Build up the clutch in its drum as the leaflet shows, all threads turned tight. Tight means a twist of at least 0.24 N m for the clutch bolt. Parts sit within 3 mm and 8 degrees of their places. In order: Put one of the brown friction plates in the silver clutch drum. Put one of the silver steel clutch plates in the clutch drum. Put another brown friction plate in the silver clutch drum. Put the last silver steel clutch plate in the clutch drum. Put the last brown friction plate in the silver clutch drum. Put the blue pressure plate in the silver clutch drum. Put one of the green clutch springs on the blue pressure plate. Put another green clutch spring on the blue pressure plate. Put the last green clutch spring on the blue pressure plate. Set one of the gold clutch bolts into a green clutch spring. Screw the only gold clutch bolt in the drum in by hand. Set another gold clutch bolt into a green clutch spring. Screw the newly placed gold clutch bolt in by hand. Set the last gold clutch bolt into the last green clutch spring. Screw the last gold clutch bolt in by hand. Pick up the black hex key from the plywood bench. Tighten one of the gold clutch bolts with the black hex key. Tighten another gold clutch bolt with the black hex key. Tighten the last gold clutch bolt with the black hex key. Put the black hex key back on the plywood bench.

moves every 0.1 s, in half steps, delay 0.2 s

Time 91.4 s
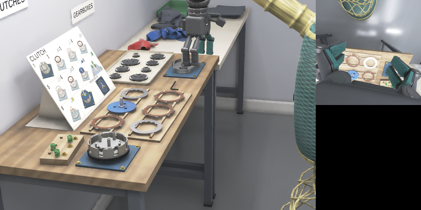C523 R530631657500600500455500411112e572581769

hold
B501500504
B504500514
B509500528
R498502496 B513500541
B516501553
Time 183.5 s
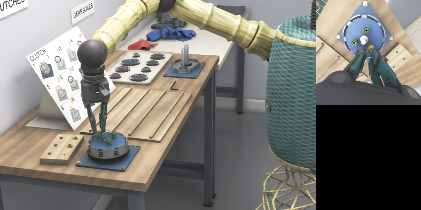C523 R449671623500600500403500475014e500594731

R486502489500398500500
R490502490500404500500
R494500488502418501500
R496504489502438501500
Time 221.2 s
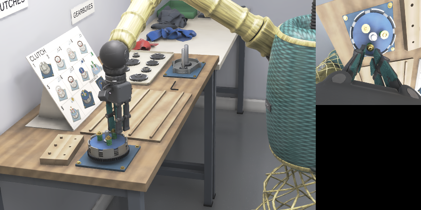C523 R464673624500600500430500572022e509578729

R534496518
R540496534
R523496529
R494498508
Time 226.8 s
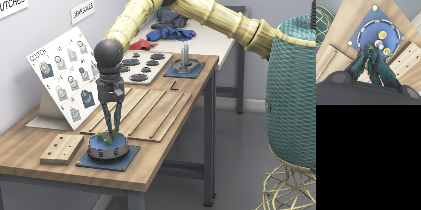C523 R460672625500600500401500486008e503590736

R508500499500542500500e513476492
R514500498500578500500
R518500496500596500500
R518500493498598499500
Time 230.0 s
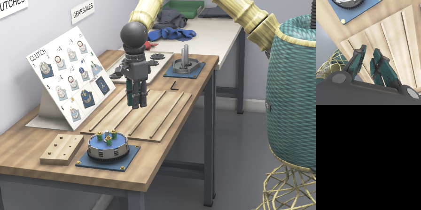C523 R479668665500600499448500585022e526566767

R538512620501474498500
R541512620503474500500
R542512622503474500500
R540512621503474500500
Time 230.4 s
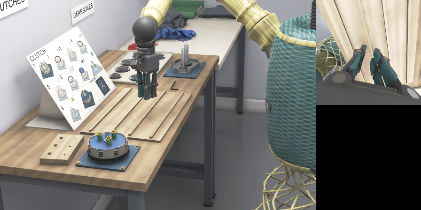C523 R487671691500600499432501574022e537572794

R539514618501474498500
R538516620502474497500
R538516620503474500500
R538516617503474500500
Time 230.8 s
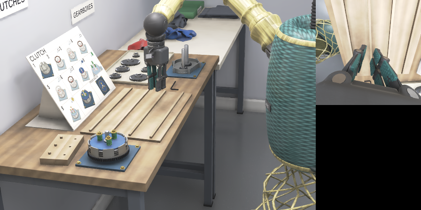C523 R496674717500600499419500559022e553584820

R539514613503476500500
R535514608503476500500
R533516604504478498500
R532518598504480498500
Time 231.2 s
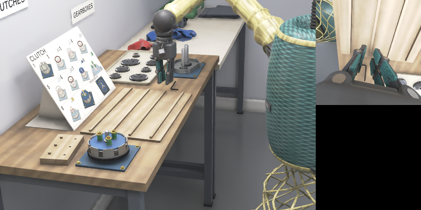C523 R504677743499600499409500542022e573604842

R529518586503480500500
R521514560503486500500e544600525
R511510536504492498500e521566513
R504506515e509522504
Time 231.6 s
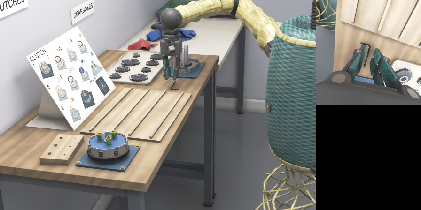C523 R511680764499600499404500527022e591632855

hold
hold
hold
hold
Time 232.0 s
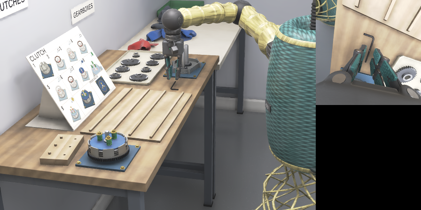C523 R512682769500600500403500523022e594640856

R500500500501500498494
R500504503510500497500
R499514504521502495500
R500524507530502493500e454436481
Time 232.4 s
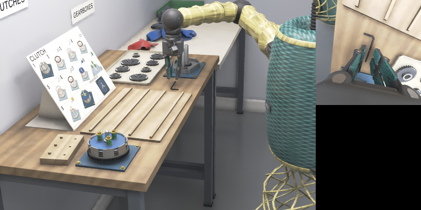C523 R512682769500600501403500523020e594639856

R498530509534502490500e444436479
R500530507525502493500e455452480
R500526503514500498500e475472487
R502516501506500499500e489492494
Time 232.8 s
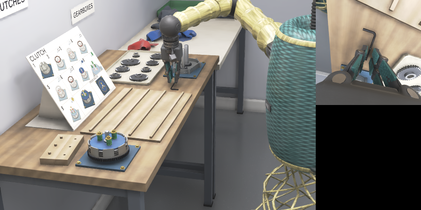C523 R512687771506598521403500524016e585627852

R501512498
R500512500
R500512500500500500492
R500512500500500500492
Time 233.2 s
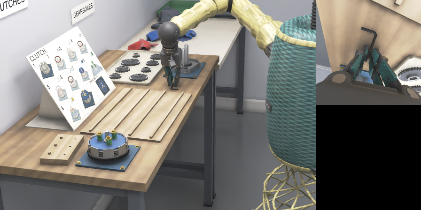C523 R512690771507596527403500525016e581624851

R500512500500500500492
R497510500502500501494
hold
hold
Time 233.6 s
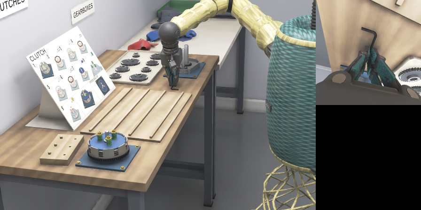C523 R512690771507596526403500525006e582624851

R497510500500502500500
hold
hold
R499494502
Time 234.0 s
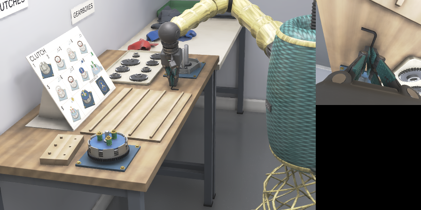C523 R512690771507596527403500524005e581624851

R499476502
R500454500
R501444496500498500500
R496458485500492500500
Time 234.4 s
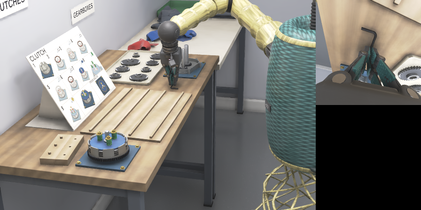C523 R512689772507596527403500525005e582623851

R491478468500482500500
R482484437500466500500
R474484407500450500500
R469488387500440500500
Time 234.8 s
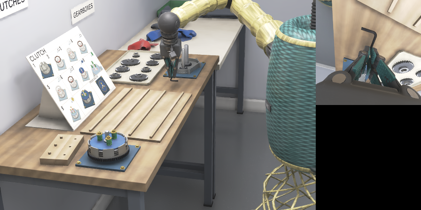C523 R511679768505596527402500518005e580618849

R466492381499438502500e413424429
R466496381499436502500e415438427
R465498380497436500500e419448425
R464500377497436500500e421458422
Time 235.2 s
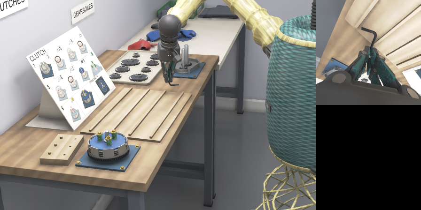C523 R505677746494596528403500477005e563598835

R464500377497434500500
R465502382497434500500
R467506384497436500500
R469516393499442502500
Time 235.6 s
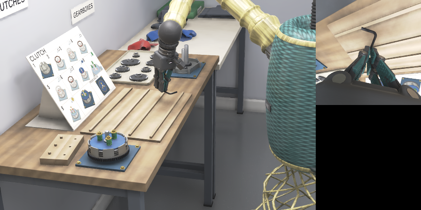C523 R498677719482596522425501434005e545587816

R474524411499450502500
R483524443497464500500
R489518467497478500500e477518488
R495510486497490500500
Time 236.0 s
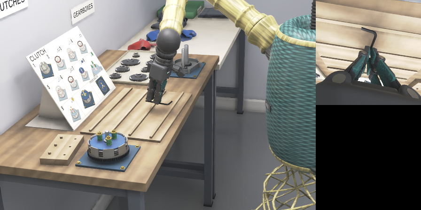C523 R492680696475596513459501409005e531584800

R498504496499496502500
hold
hold
hold
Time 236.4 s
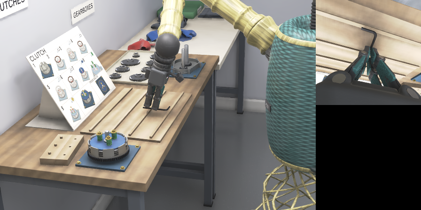C523 R490683692474596508469500405005e528587798

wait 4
R500502500
R500506500
R502512501
R503514500
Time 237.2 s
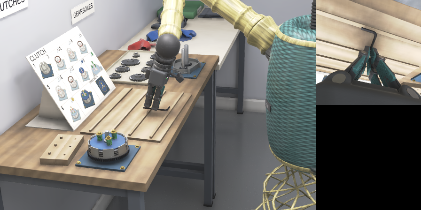C523 R490683692473596508469500405005e528587798

R501510498
R500506500
R500502500
R500502500500500500510
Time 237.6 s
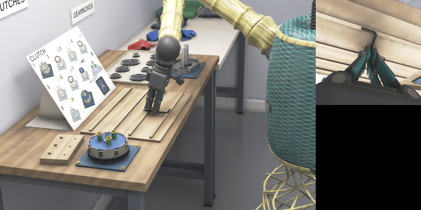C523 R490686692473596508469500405005e527588798

R500502500500500500507
hold
hold
R501498498500500497500
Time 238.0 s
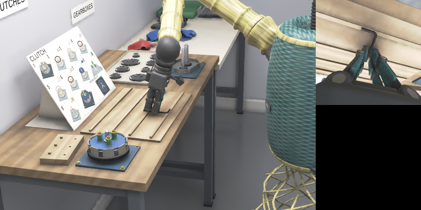C523 R490686692474596508469500405013e527588798

R508502496496500485500
R516506495490500473500
R519510494488500466500
R518514493489500467500
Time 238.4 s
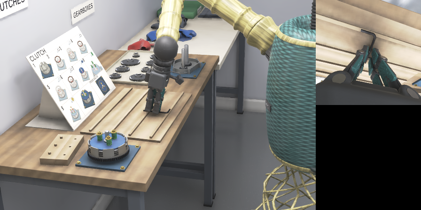C523 R492687692481598506469500405013e527589799

R512514494493500480500
R505512496
hold
hold
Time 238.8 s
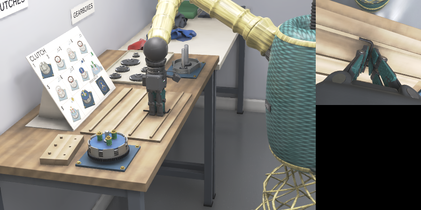C523 R495689691500600500469500405013e525595802

R500504500500500500487
hold
hold
hold
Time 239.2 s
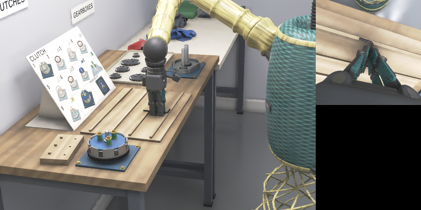C523 R495689691500600500469500405005e525596802

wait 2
R501486498
R501468498
R501450498
R498444499
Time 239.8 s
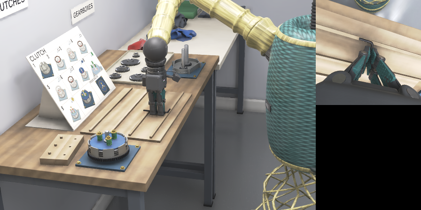C523 R495689691500600500469500405005e526595802

R491456488500502500500
R483472475498504503500
R467476451494506505500
R449470428490508507500
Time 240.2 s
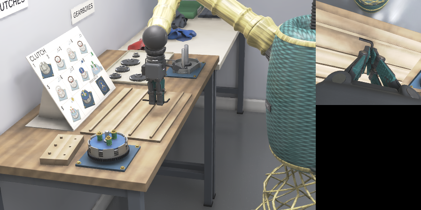C523 R494678690500600499469499405005e528591802

R438466412488508509500
R436466408488508509500
R434466407487510511500
R433466406486512509500
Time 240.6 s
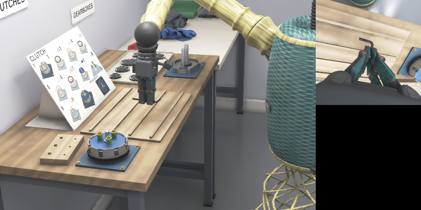C523 R484672676495600494464492407005e523588791

R433468406486510509500
R433468406486510509500
R431470405486510509500
R432474403484510511500
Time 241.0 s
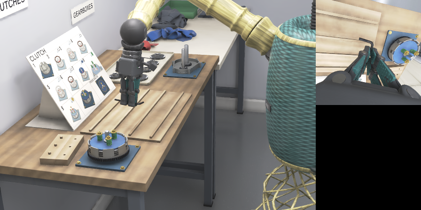C523 R470665655489598485458482411005e515585776

R431486402484510511500
R430496403486510509500
R430504403486510509500
R431508405484510508500
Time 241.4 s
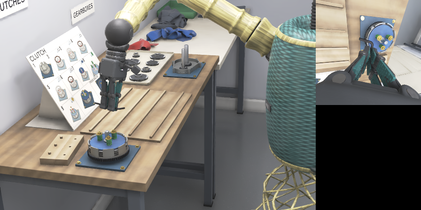C523 R455660634481595476453470417005e509586759

R436522411484510508500
R444540421484510508500
R457560441486508509500
R470568460487508508500
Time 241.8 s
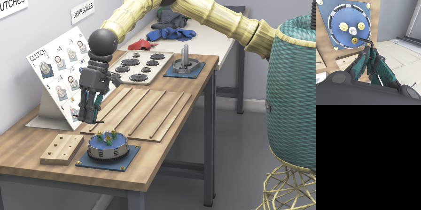C523 R441662613475592468448460425005e502592741

R482558477491506506500
R491538488495502504500
R503520500
R509510512
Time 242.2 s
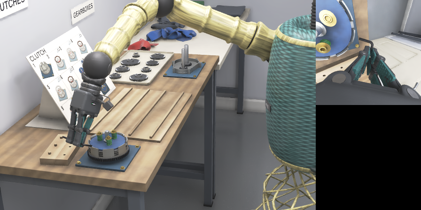C523 R434675603469587462446451431005e498599733

R507504510
hold
hold
R503500502
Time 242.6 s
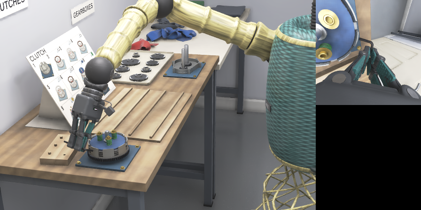C523 R435678604469587461446450432005e498600735

R507498508
R507494508
R505492506
R507492508
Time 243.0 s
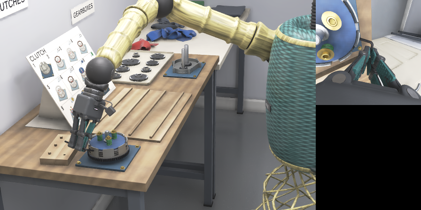C523 R435678605469587461446450432005e498600736

R508490509
R508492509502500497500
R507492508505500494500
R505492506512500491500
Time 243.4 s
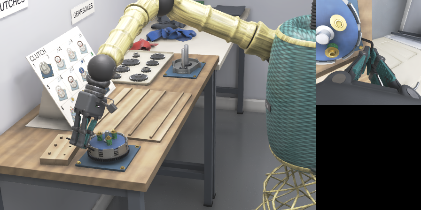C523 R437676606468587461446450432004e499598737

R505492506516500489500
R508494506518500486500
R507496508520500483500
R505498506521498481500
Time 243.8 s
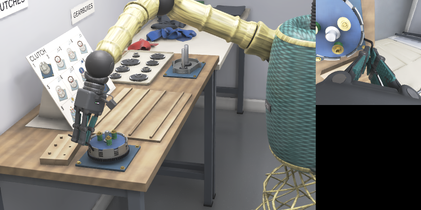C523 R437675607473591468443458429004e499597735

R504498505521498481500
R506498505523500482500
R505496504523500482500
R503496502523500482500
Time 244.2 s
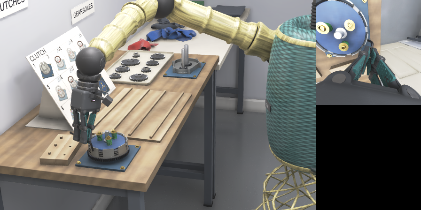C523 R438674609486597482439477424005e498599727

R502498501521500485500
R500498500512500491500
R501494498505500496500
R500480500
